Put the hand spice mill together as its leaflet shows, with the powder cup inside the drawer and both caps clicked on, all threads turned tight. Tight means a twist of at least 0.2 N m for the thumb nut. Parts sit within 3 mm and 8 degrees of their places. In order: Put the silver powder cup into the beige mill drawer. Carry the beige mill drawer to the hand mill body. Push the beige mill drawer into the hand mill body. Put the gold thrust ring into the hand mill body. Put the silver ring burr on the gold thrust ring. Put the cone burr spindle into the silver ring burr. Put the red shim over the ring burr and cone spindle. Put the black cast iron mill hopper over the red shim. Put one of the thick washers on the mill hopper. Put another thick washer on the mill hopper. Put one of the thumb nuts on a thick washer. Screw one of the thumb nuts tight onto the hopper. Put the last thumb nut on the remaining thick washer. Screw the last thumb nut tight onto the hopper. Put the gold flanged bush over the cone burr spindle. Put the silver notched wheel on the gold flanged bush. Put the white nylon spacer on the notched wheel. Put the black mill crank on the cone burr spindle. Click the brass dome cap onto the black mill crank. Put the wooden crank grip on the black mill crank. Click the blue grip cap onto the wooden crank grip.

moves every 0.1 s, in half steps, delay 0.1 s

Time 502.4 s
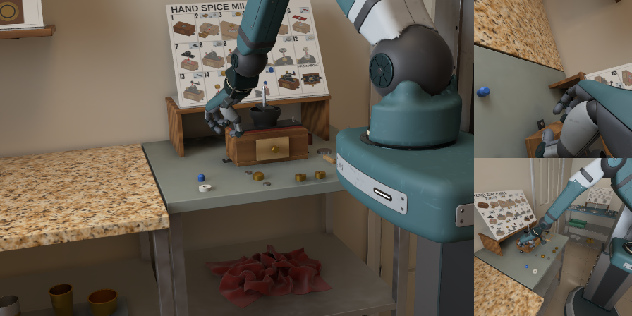C516 R490589593517594528422495563018t517523607i517568608m506544574e533472513

R470530467512476489500t501505498i501494498m500500497
R471530466512476489500t500501500i500498500m500500499
R471528466512476489500t500504499i500496499m500500498
R473526468512476489500t500500501i499503501m500500502
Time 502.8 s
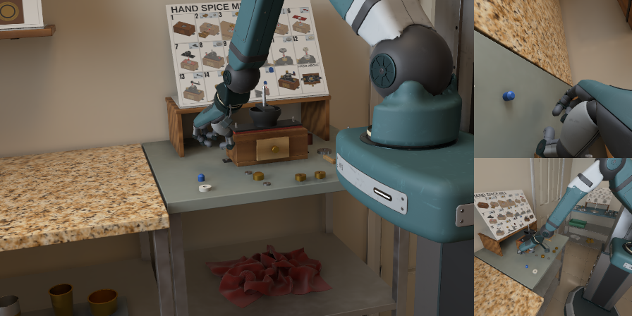C516 R484595587518590540412497547012t517527606i518564607m506543573e528474513

R477520474510482493500
R483516483508486494500
R488512486505490497500
R490508490503492498500t500499500
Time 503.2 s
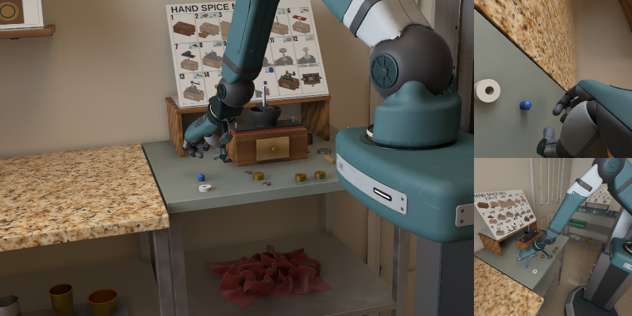C516 R480599582518586548406500535013t517527606i517567607m506543574e525476513

R495504493
R498502497
R499500498500500500500
hold
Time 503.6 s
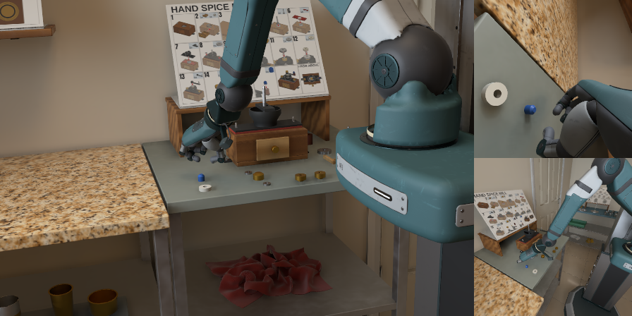C516 R479599581517585550406500533014t517526606i517567608m506543574e524477512

B499500500
B490500500
B475500500
R504498502 B460500500
B453500500
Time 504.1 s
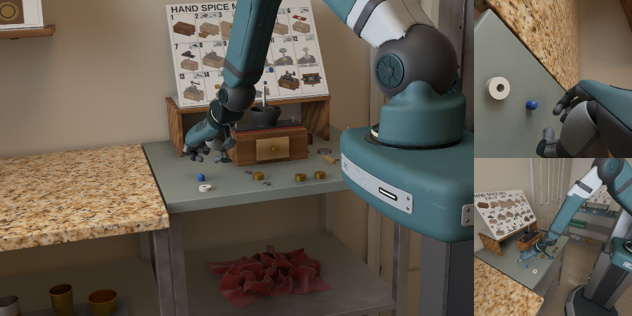C516 R485600583518585550406500533014t517526606i517567608m506543574e533477515

B453500500
B462500500
B477500500
hold
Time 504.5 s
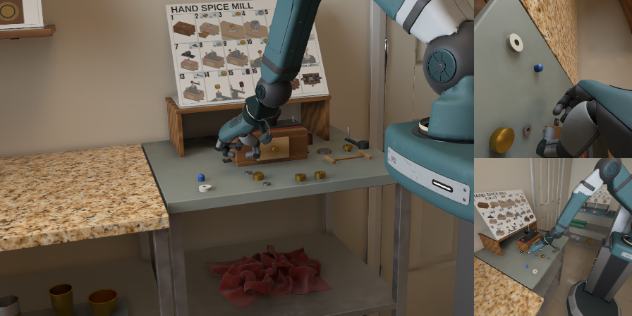C516 R502599587517585550406500533014t517526606i517567608m506543574e547477518

hold
hold
hold
hold
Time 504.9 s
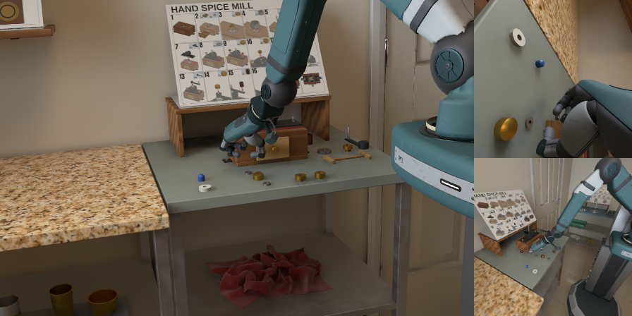C516 R503599588517585550406500533014t517526606i517567608m506543574e549477519

hold
R503526500
R507548503
R505550504
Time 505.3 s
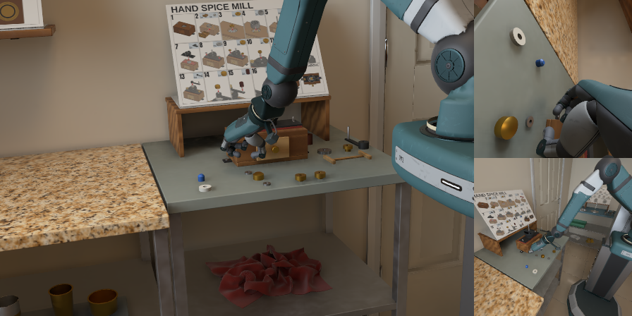C516 R504603588518585550406500533014t517526606i517567608m506543574e547480521

R503536500
R502518499
R502506499
hold
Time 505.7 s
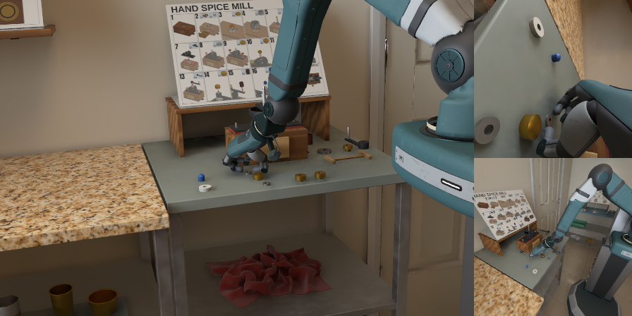C516 R504609588518585550406500533014t517526606i517567608m506543574e546484523

R500500500
Rt501505500i501495500
hold
Ri500495500
Rt500502500i500495500
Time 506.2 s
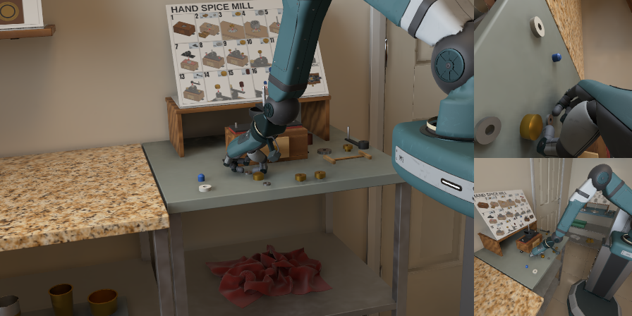C516 R504609588518585550406500533008t518530606i518563608m506543574e546484523

Ri501495500
Rt500502500i501495500
Rt500503500i501495500
Rt500500499i500499499
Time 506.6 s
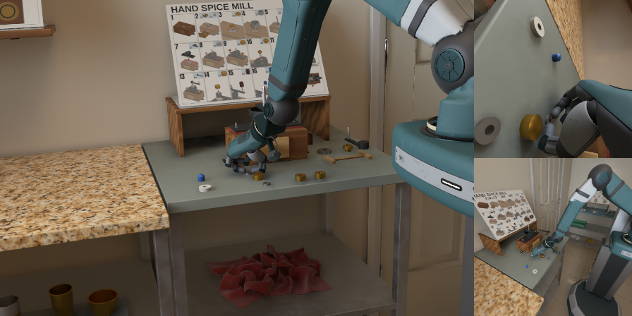C516 R504609588518585550406500533004t518532607i519559608m506543574e546484523

Rt500502498i500498498m500500498
Rt500503498i500497498m500500497
Rt500502499i500499499m500500497
Rt500501499m500500497
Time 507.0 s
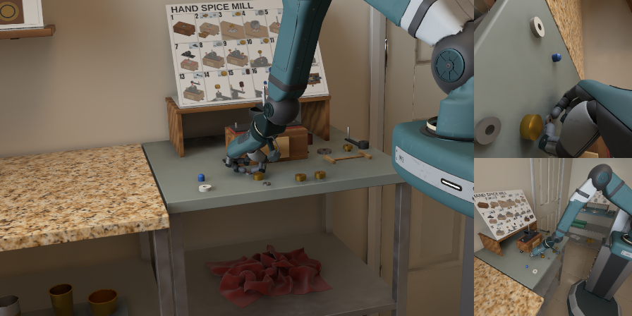C516 R504609588518585550406500533004t518532606i518559608m506544573e546484523

Rm500500497
R501498502m500500497
R499476508500502500500
R497448517500502503500
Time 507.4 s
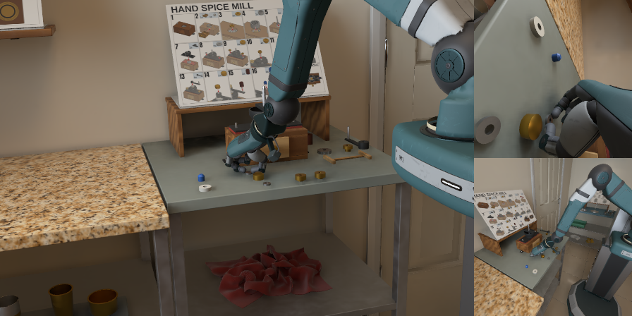C516 R504608589518585550406500534004t518532606i518559607m506544568e547482523

R494424526500504503500
R492412540500504500500
R487414555
R485422569500504500500
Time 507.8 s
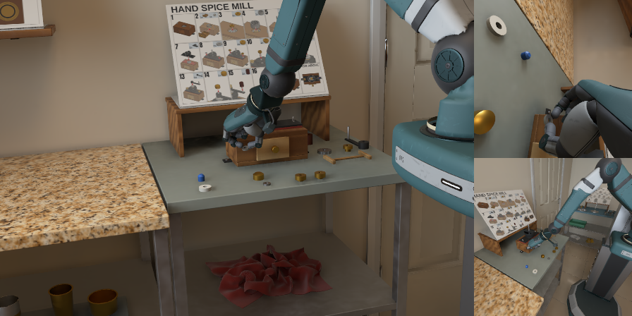C516 R502591597519585549407500536004t518532606i518559607m506544568e551475519

R482438579500506500500
R483456580500506500500
R486474564t500501499i500497499
R491484546500502500500t500502499m500500499
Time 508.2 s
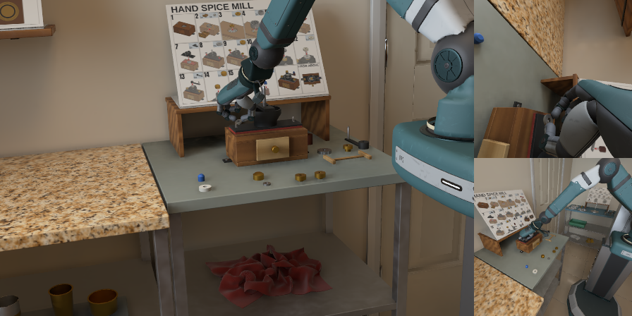C516 R499581612520585548408500539004t518532606i518559607m506544568e552477522

R493496532i501496499m500501498
R494502523501502502500t500501500i500497499
R498504514m500500501
hold
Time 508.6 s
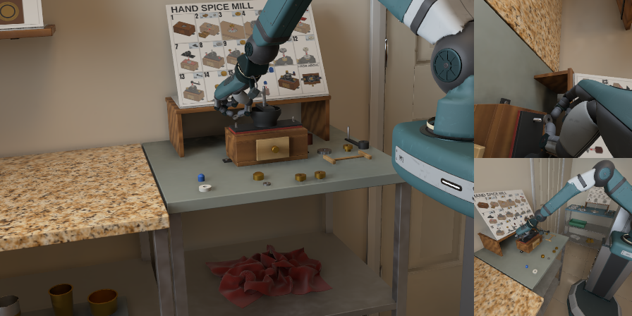C516 R498580618521585548409500540004t518533607i518559608m506544566e551480524

hold
hold
R500508500
R500514500
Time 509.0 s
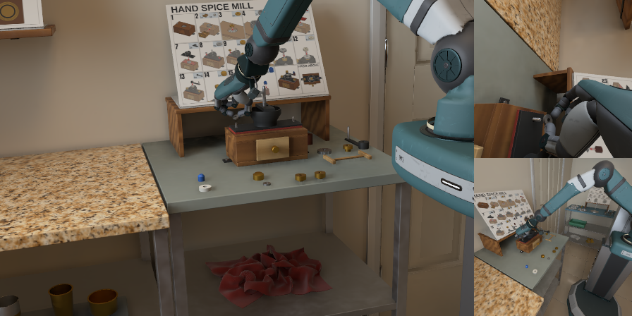C516 R498580618521585548408499540004t518533607i518559608m506544568e551480524

R500514500
R500510500
hold
R498502501
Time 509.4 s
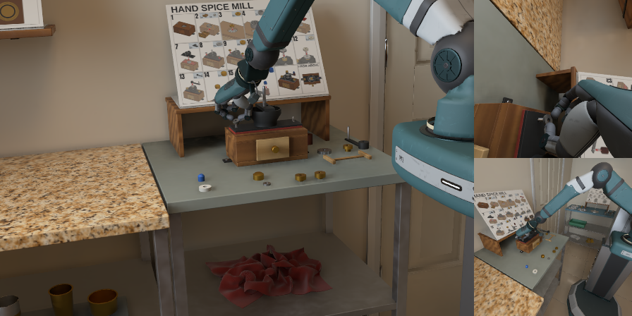C516 R498583618521585548408499540004t518533607i518559608m506544568e551482525

hold
R499502498
R500500497
R503500498
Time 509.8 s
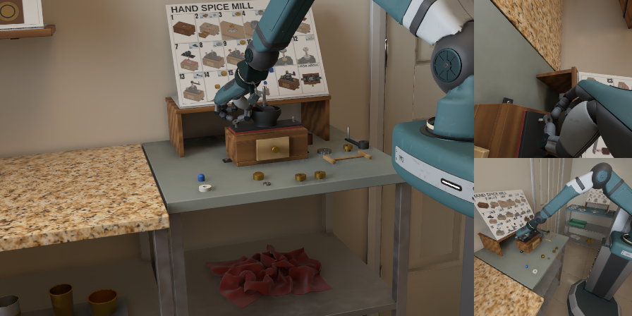C516 R498583618521585548408499540004t518533607i518559608m506544568e551482525

R503500500
R501502502
R500502503
R497502502
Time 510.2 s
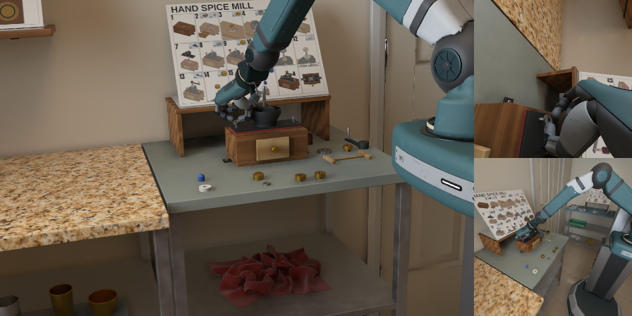C516 R498584618521585548409499540004t518533607i518559608m506544568e551482525

R497500500
R497500495
R500502497
R503502500
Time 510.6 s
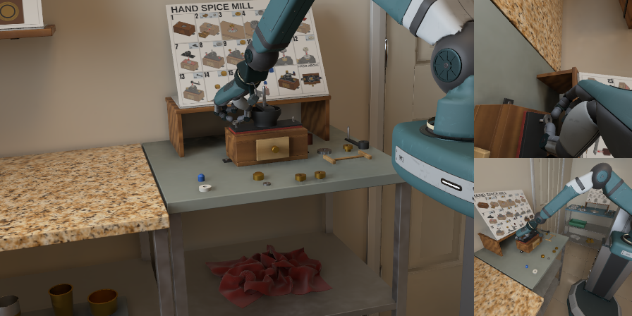C516 R497584618520585548408499540004t518533607i518559608m506544568e550482525

hold
hold
hold
R500508500
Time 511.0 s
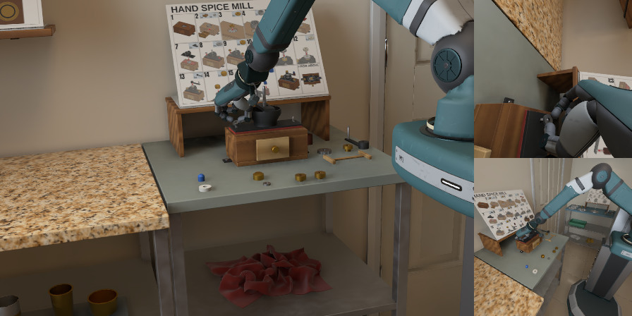C516 R498584618521585548408499540004t518533607i518559608m506544568e551482525

R500514500
R502512499
hold
hold
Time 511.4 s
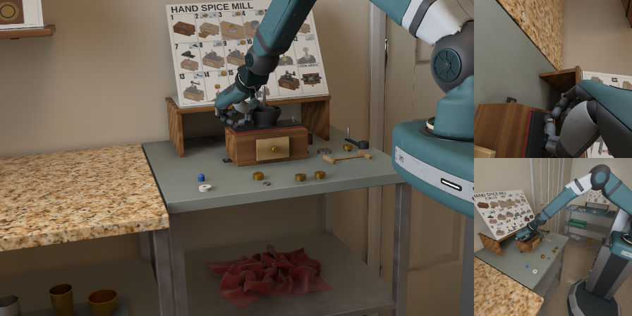C516 R498586618521585548409499540004t518533607i518559608m506544568e550483526

Ri500498499
Ri500499500
Rt500499500i500501500
Rt500496501i500503500
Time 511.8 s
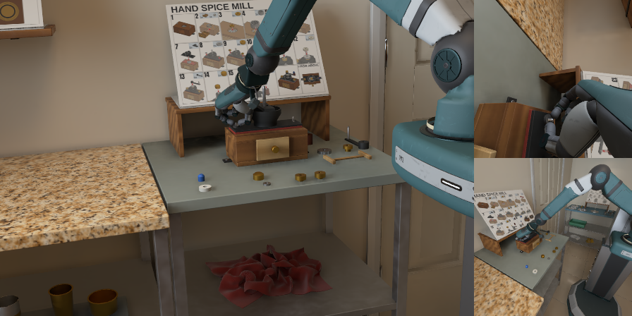C516 R498586618521585548409499540003t518533606i518559609m506544568e550483526

Rt500494501i500505499
Rt500494500i499508500m500500503
Ri499506500m500500505
Ri499503500
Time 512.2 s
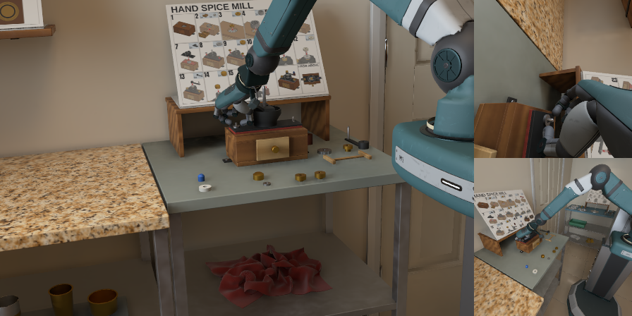C516 R498586618521585548408499540014t517526607i517567608m506544571e550483526

Rm500500503
Rm500500502
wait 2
R501494480498500501500
R503490459495502503500
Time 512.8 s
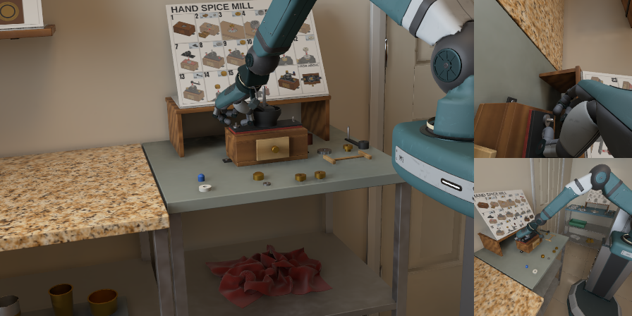C516 R498586618521585548408499540015t518526607i517568608m506544574e550483526

R508498435491504504500
R514512422489506505500
R519524419489506505500
R524528420489508505500
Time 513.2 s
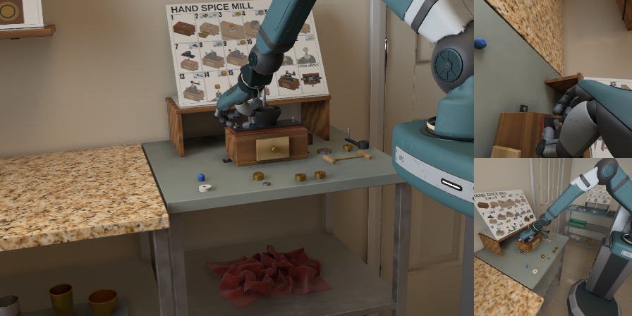C516 R500587603519589542410498543015t518526607i517568608m506544574e552475519

R530530420487508506500
R532530421487510506500
R534532423489510505500
R534532423488508504500
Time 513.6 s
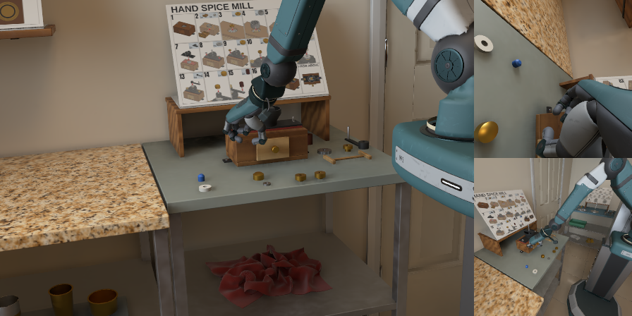C516 R506593586517593534413498549015t518526607i517568608m506544574e553471516

R530530425488508504500
R528528432491508504500
R520524449492506503500
R514516464494504502500
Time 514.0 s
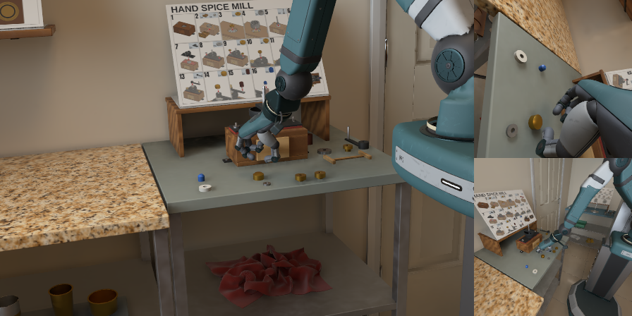C516 R513600571515595526416499554015t518526607i517568608m506544574e553469513

R510512473496502501500
R508508480
R504504488
R499502496498502501500
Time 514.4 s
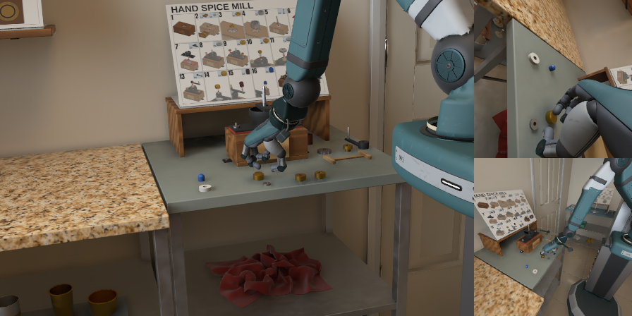C516 R514602566515596524416499555015t518526607i517568608m506544574e553469513

hold
R500500500
R500502500
R500520500
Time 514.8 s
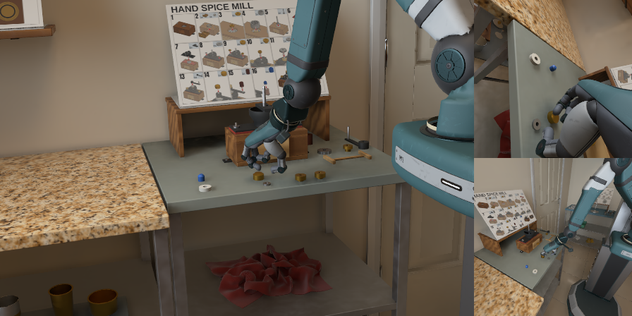C516 R514602565515596523417499556015t518526607i517568608m506544574e552469513

R500536500
R500536500
R500526500
R502514499
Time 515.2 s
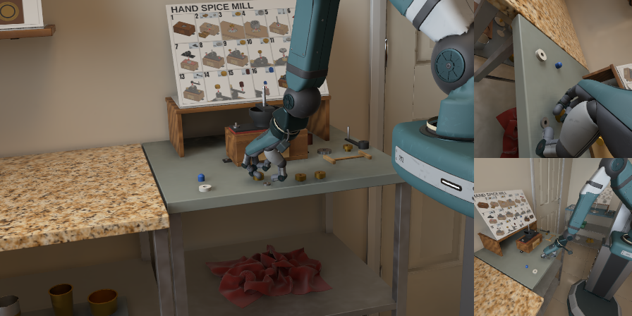C516 R514608565515596523417500556015t518526607i517568608m506544574e550474517

hold
hold
hold
Rt500505500i501495500
hold
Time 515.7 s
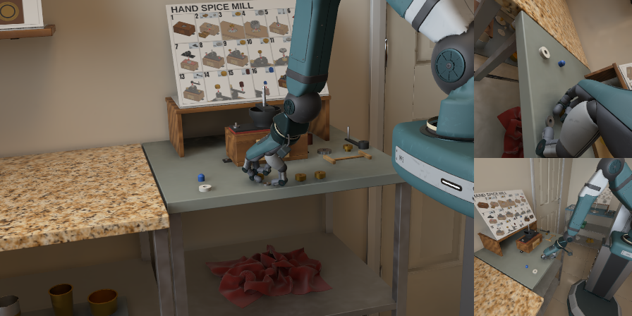C516 R515610565515596523417499556013t518527607i517567608m506544574e549475517

Ri501495500
Rt500502500i500495500
Rt500502500i500495500
Rt500502500i500495500
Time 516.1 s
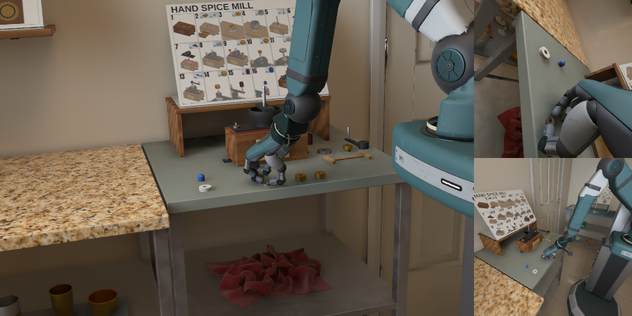C516 R515609565515596523417499556006t518531607i518561608m506544574e549474517

Rt500503500i501494500
R500502500t500500499i500498499
Rt501503497i501496497m500500498
Rt501504497m500500497
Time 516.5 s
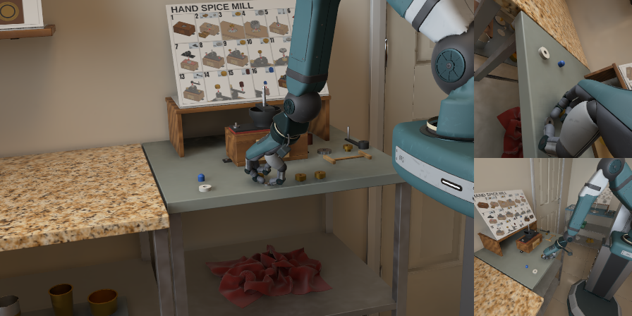C516 R515609565515596523417499556005t518531607i518559608m506544574e549475517

Rm500500497
Rt500503498m500500497
Rm500500497
Rm500500497
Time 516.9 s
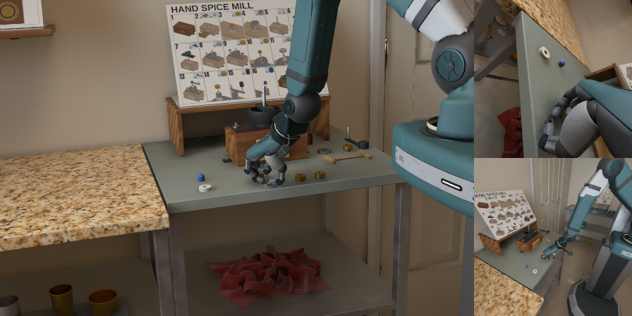C516 R515609565515596523417499556005t518532607i518560608m506544569e549475517

hold
Rm500500497
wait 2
R504488499500498497500m500500497
R510472503500500497500
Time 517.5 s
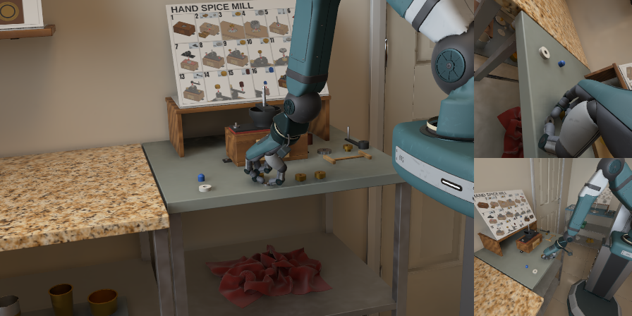C516 R515609565515596523417500555005t518532607i518560608m506544565e550474517

R523456533500508500500
R536450565500516500500t499502498i501495497m500501499
R544448584500518500500
R546448587500518500500
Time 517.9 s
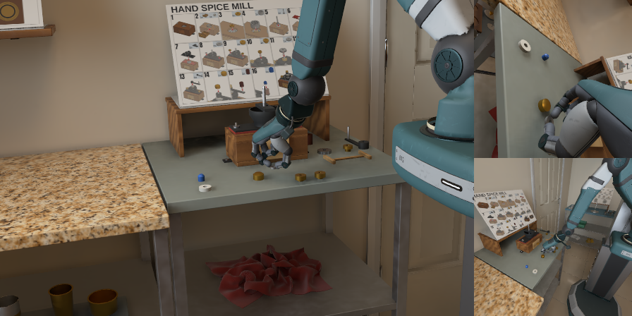C516 R521599576517596522422500562005t518532607i518560608m506545563e557469516

R546446587500518500500
R549446588500516500500
R549448588500516500500
R546450587500514500500
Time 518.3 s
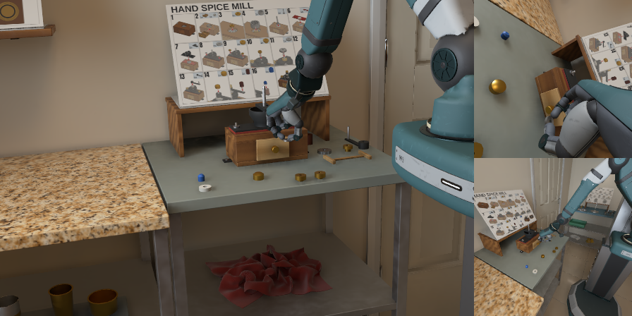C516 R531588594520596519430500572005t518532607i518560608m506545563e565466517

R543452589502514499500
R537458594502512499500
R521470595500508500500
R503484591500506500500
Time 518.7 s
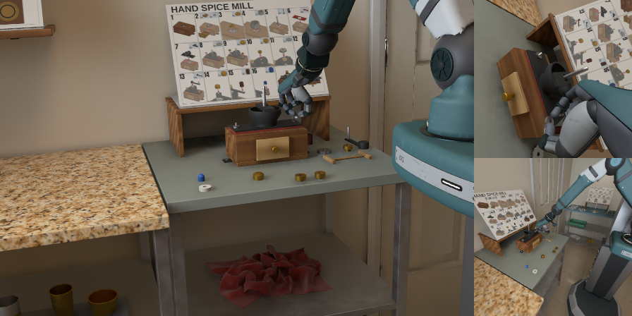C516 R537579613522596517437501577005t518532607i518560608m506545563e568469522

R495498572
R494504551
R496508532
R496512522
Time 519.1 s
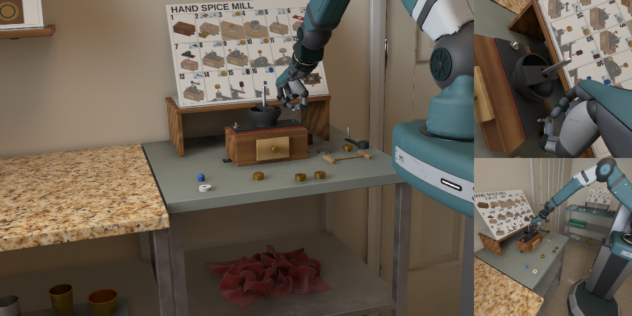C516 R536580625522596517438501578005t518532607i518560608m506545563e567476528

R498510511
hold
hold
hold
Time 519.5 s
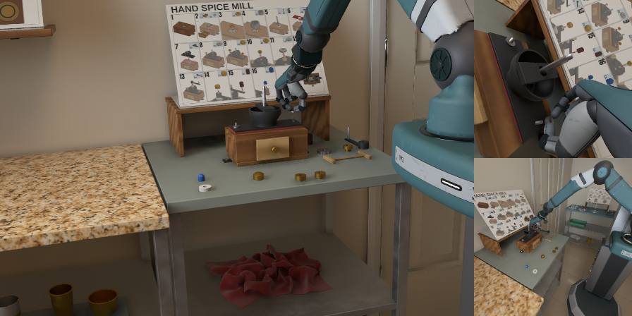C516 R536581627522596517438501578005t518532607i518560608m506545563e567478529

hold
R497510500
R497518500
R500518500
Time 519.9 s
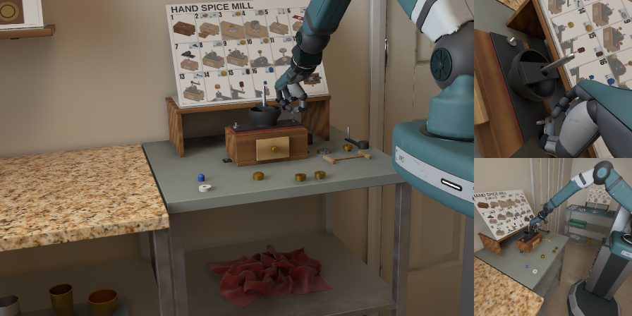C516 R536582627522596517438501578005t518532607i518560608m506545563e567478529

R500510500
R500504500
hold
R499502498
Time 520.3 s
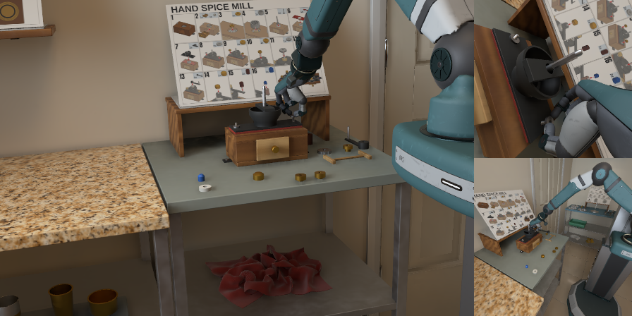C516 R535584627522596517438500578005t518532607i518560608m506545563e566479530

hold
hold
R502502499
hold
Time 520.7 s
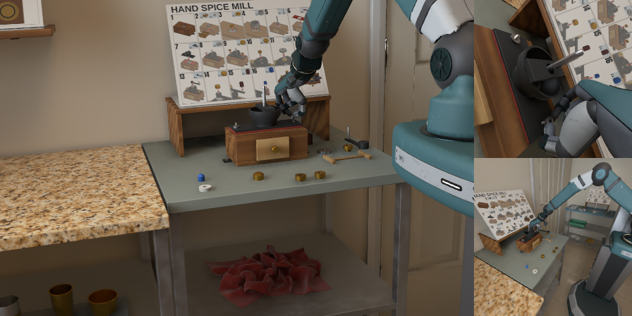C516 R535584627522596517438500578005t518532606i518560608m506545563e566479530

R503502500
R501502502500500500500
R498502501
R497502500
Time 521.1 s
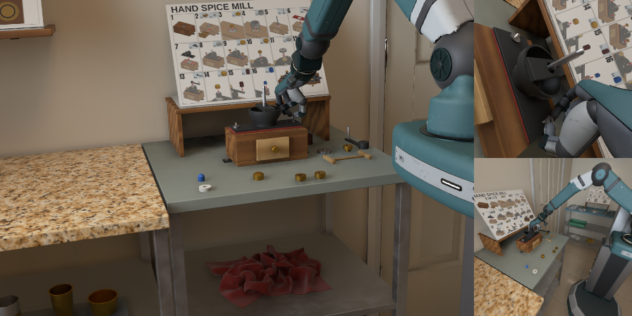C516 R535585627522596517438500578005t518532606i518560608m506545563e566480531

R496500498
R499500498
R502502499
hold
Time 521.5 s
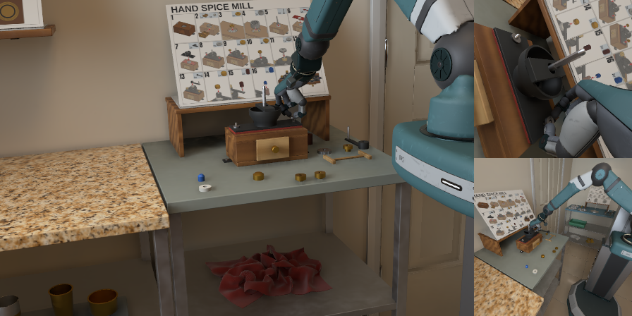C516 R535585627522596517438500578005t518532606i518560608m506545563e566480531

hold
hold
R500506500
R500514500
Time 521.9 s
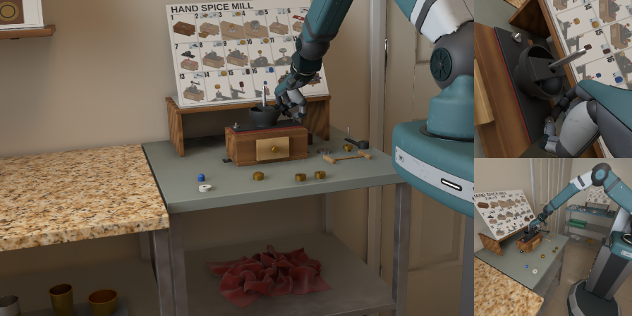C516 R535586627522596517438500578005t518532606i518560608m506545563e566480531

hold
hold
hold
hold
hold
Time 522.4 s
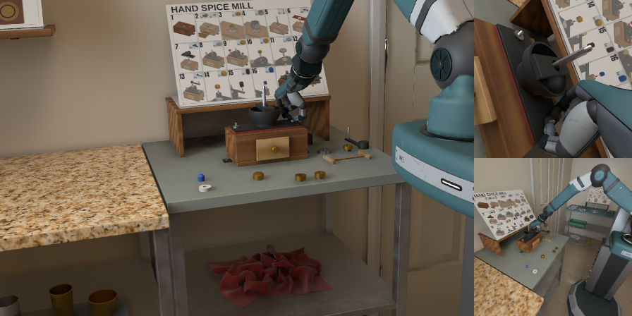C516 R535587627522596517438500578005t518532606i518560608m506545563e566481531

Rt500501500i501497499
Rt500501500i500499500
Rt500497501i500502500
Rt500495500i499505500
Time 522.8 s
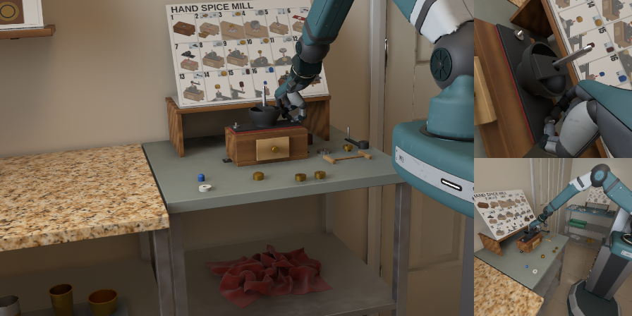C516 R535587627522596517438500578005t518532607i518560608m506545563e566481531

Rt500494500i499508499m500499503
Rm500499507
Rm500498507
Ri500501500m500500506
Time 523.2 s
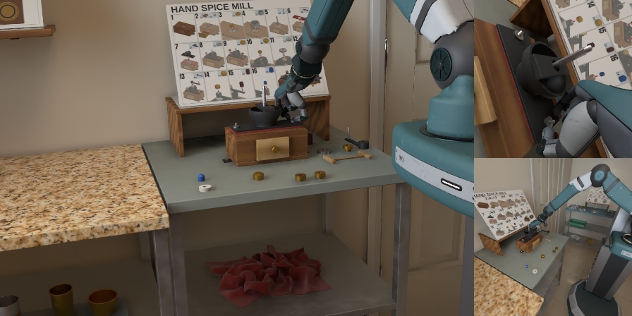C516 R535587627522596517438500578014t518526607i517568607m506543569e566481531

Rm500500505
hold
hold
R505486489500504503500t499496499i499504500
